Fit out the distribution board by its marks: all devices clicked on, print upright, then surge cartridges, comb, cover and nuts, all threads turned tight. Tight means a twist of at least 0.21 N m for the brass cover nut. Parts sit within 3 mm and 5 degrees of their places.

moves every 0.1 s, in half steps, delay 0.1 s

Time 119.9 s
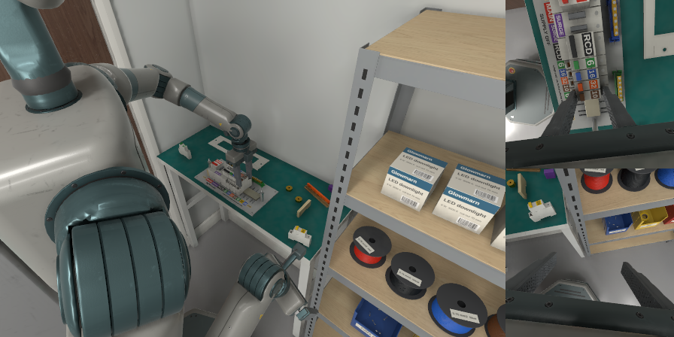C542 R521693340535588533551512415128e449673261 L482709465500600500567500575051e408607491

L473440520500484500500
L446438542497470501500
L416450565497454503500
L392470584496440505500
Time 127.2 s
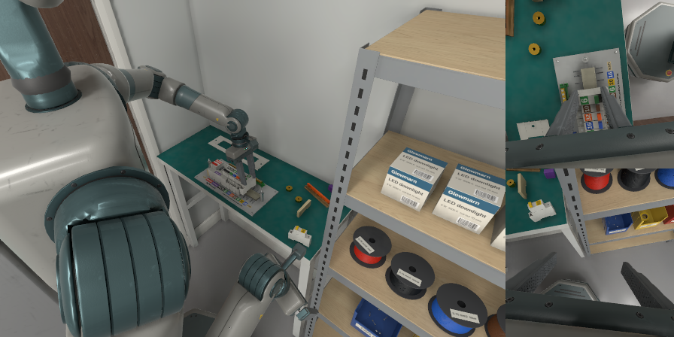C542 R521693340535588533551512415128e449673261 L486704461510599491433500426043e403608490

L496518500
L499518497
L501520498
L501522498
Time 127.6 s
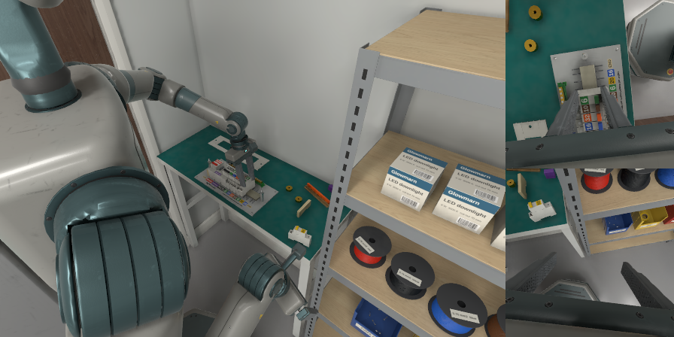C542 R521693340535588533551512415128e449673261 L486708462510599491433500426043e403609490

L499522497
L499526497
L499528497
L499526497
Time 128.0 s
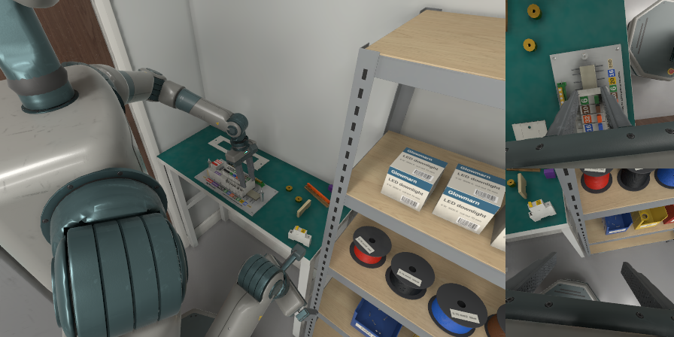C542 R521693340535588533551512415128e449673261 L486708461510599492433500426043e404610490

L499514497
L499504497
L499498497
L499494497
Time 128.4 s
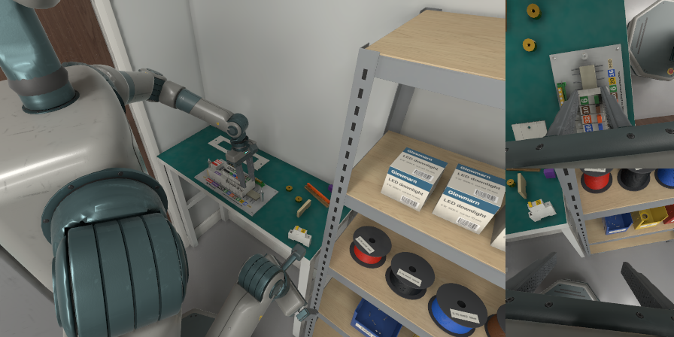C542 R521693340535588533551512415128e449673261 L486708461510599492433500426043e404610490

hold
hold
hold
L499494497500500500510
L499494497500500500508
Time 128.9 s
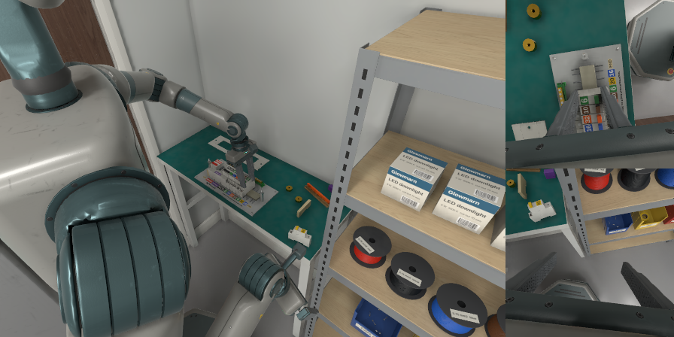C542 R521693340535588533551512415128e449673261 L486708461510599492433500426043e404610490

hold
L499498497
L499496497
L501484496
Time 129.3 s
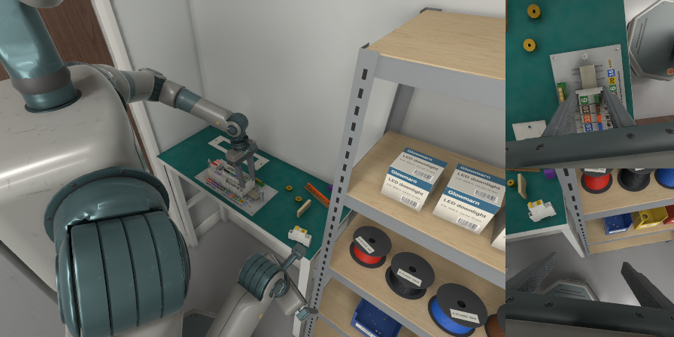C542 R521693340535588533551512415128e449673261 L486708461510599492433500426051e404610490

L503468491500504500500e504484506
L516450474497514501500e521480508
L531440452497528503500
L557450417494550504500
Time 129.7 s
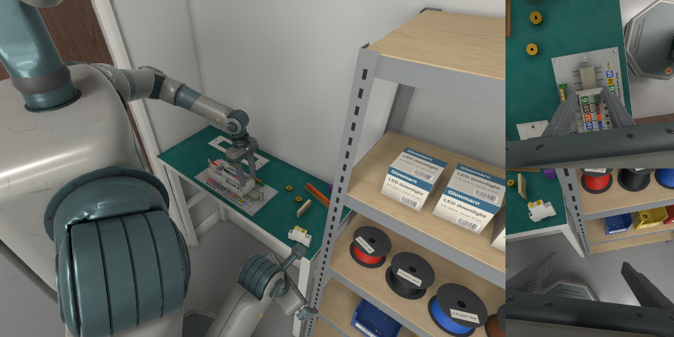C542 R521693340535588533551512415128e449673261 L488702459509599490429499430051e406607491

L575468389493568506500
L590484367489580507500
L595494358487586506509e662534456
L599496353483588504500e666530444
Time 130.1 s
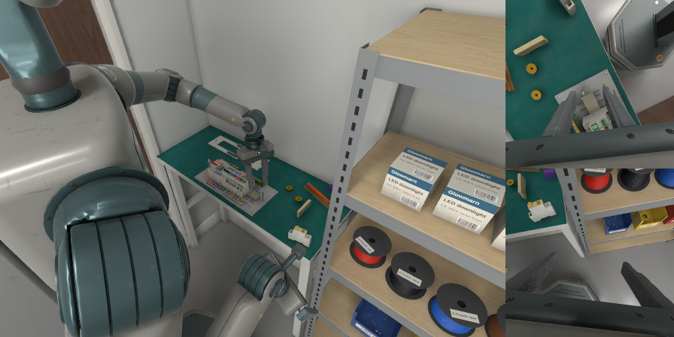C542 R521693340535588533551512415128e449673261 L498698443502599484410495457051e419610488

L600496352482590502500e666526434
L598498351479590499500e662524421
L598500351475588497500
L595506358474584495500
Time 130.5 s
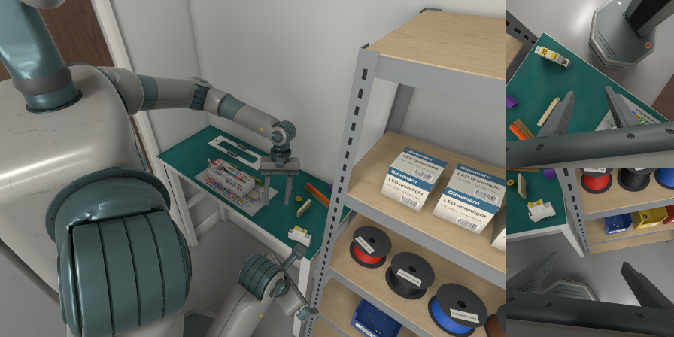C542 R521693340535588533551512415128e449673261 L514699421491597476400491505060e445615479

L589512369475578493500
L571512394479562494500
L549510425485544494500
L527506457
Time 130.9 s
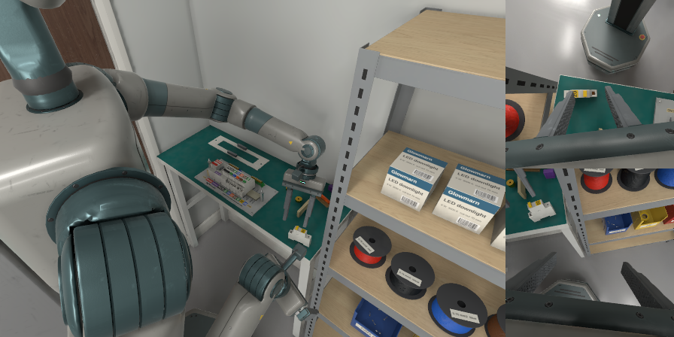C542 R522693340535588533551512415128e449673261 L529701400481593469412497547060e469619461

L512502479495512496500
L503500493
hold
hold
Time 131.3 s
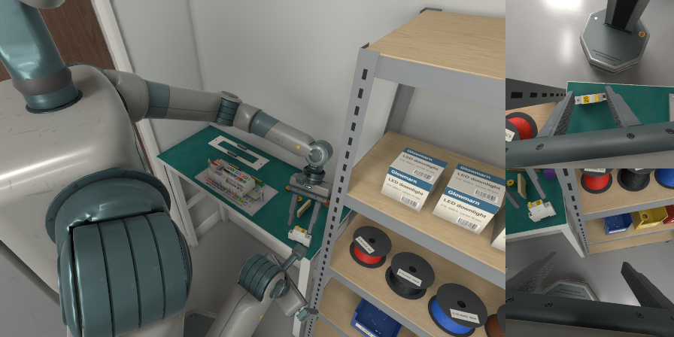C542 R521693340535588533551512415128e449673261 L530701397480593468414499551060e471620459

hold
hold
hold
L497500501
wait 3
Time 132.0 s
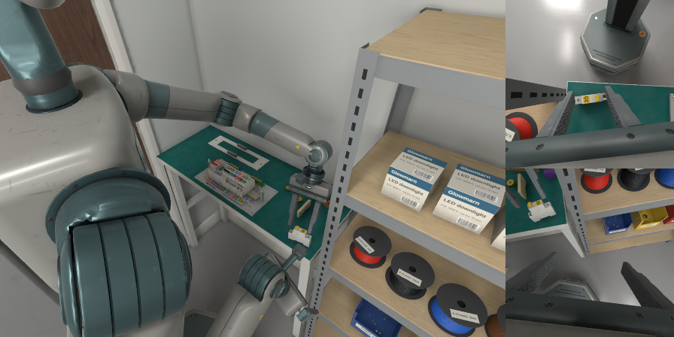C542 R521693340535588533551512415128e449673261 L530701398481593468414500551060e471620459

L496512499
L494528498
L494540498
L494542498
L496534500
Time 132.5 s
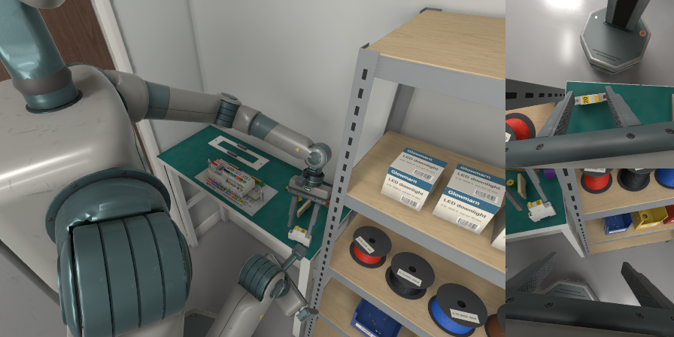C542 R521693340535588533551512415128e449673261 L530705397480593468414500551060e470622457

L498524499
L497514501
L498506499
hold
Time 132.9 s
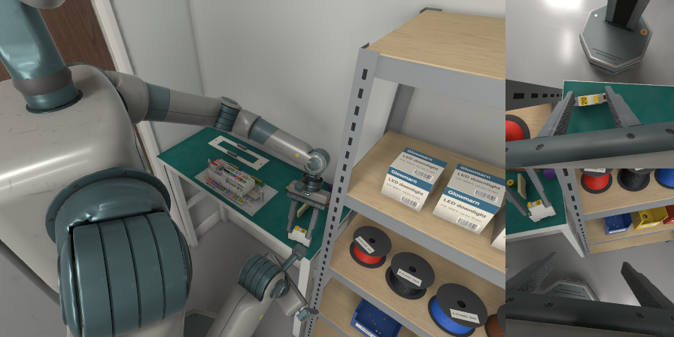C542 R521693340535588533551512415128e449673261 L530710397480593468414500551060e470624457

L498498499500500500471
hold
L498498499
hold
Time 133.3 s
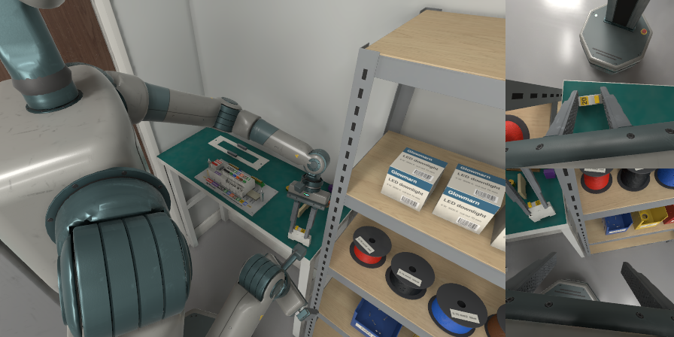C542 R521693340535588533551512415128e449673261 L530710397480593468414500551043e470624456

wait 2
L489488511503492499500
L479476528504482500500
L459450559509462499500
L442428587511442498500
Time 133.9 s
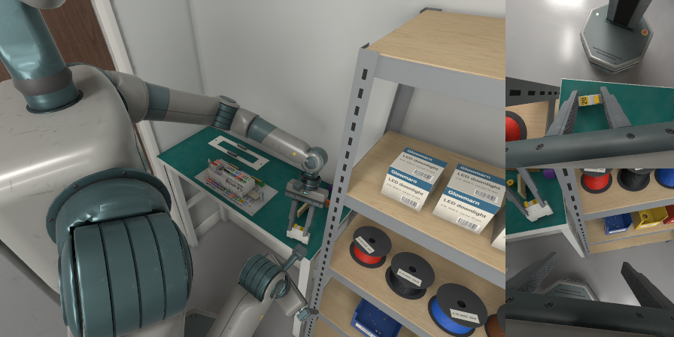C542 R522693340535588533551512415128e449673261 L528708400482593469412499547043e469623458

L424408613511424498500
L414402628510414497500
L407410636506408496500
L404430637503406497500
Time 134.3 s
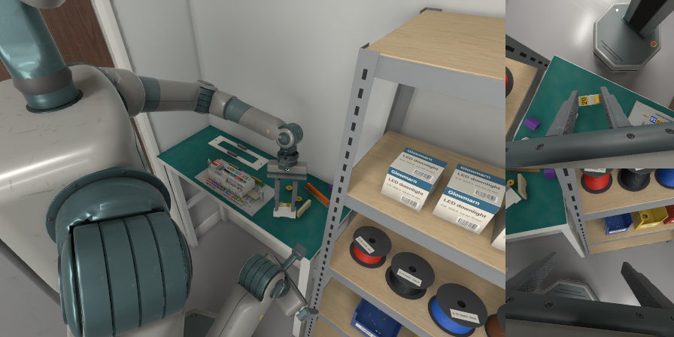C542 R521693340535588533551512415128e449673261 L515693420499596470400500502043e443614480

L403454639500406496500
L406476638495406496500e311450555
L409500635491408495500
L415524624489414494500
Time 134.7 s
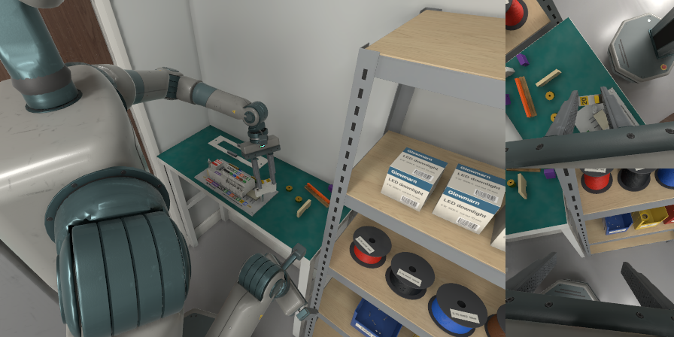C542 R521693340535588533551512415128e449673261 L501688442516595473412502453043e413607491

L431552600489432496500
L449572575493450497500
L471572545496470499500
L486558520
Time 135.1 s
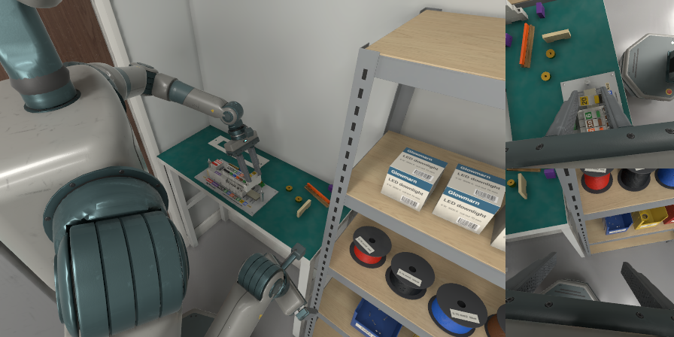C542 R521693340535588533551512415128e449673261 L492696455526593474430500428043e398605491

L493534506
hold
hold
hold
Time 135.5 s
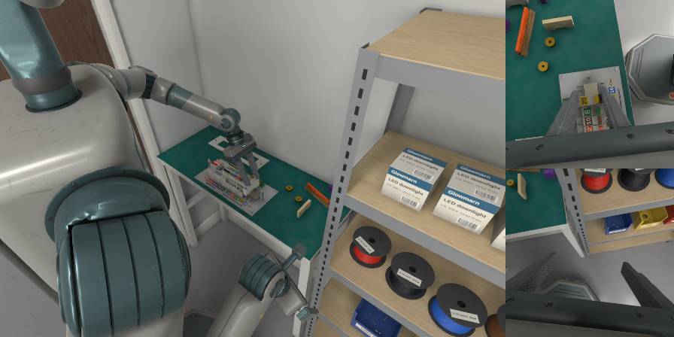C542 R521693340535588533551512415128e449673261 L491702457527593476434500425043e395607490

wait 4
L501498496
hold
hold
L500496496
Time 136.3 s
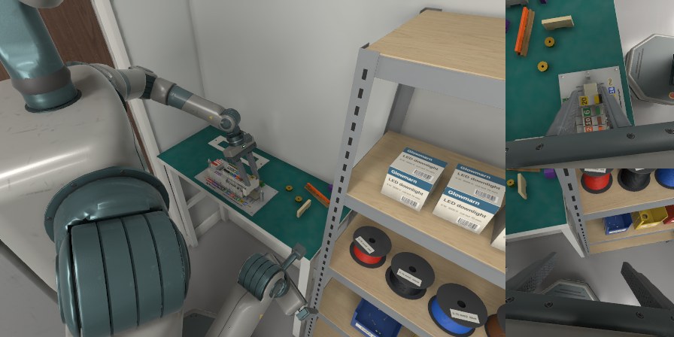C542 R521693340535588533551512415128e449673261 L491702457527593476434500425043e396608490

hold
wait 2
L495508502499500497500
L492518505
L491524507
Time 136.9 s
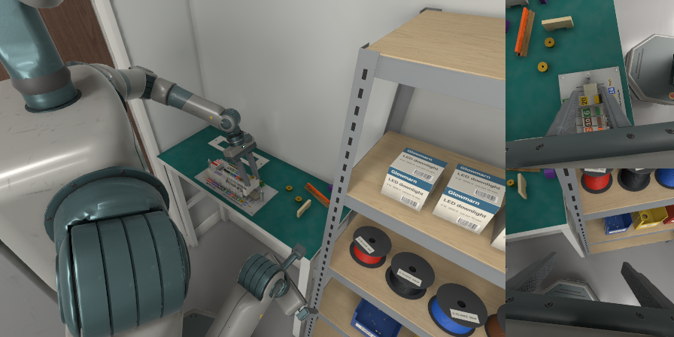C542 R521693340535588533551512415128e449673261 L491702457528593475433500425043e396608490

L494524504
L497520501
L499518497
L499520497
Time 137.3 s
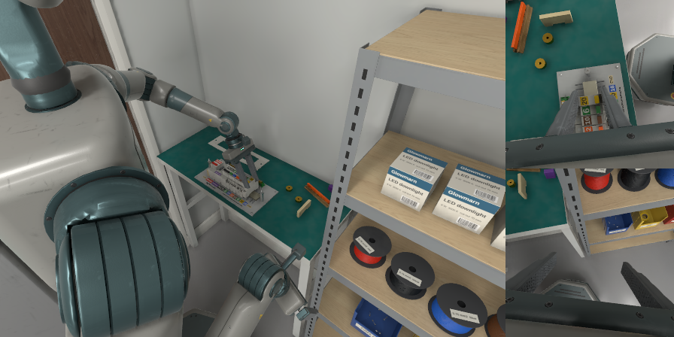C542 R521693340535588533551512415128e449673261 L490707458528593475434500425043e395609489

L499524497e510508497
L501524498
L499528497
hold
